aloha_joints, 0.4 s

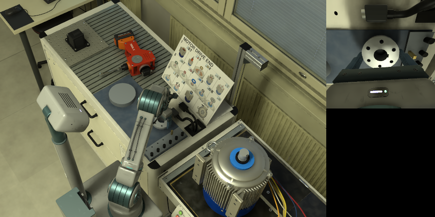R joints -28 44 8 98 -9 38 37, 503 301 42, 0 0 -100, 7 -100 0, 102. Torso joints 597. Base. Camera -273 -620 1798, 38 45 -81, 78 -63 2
[-0.497, 0.762, 0.137, 1.718, -0.153, 0.670, 0.646, 0.93, 0.597, 0.000, 0.000, 0.000]

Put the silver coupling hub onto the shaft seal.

[-0.486, 0.697, 0.147, 1.715, -0.141, 0.738, 0.634, 0.84, 0.597, 0.000, 0.000, 0.000]
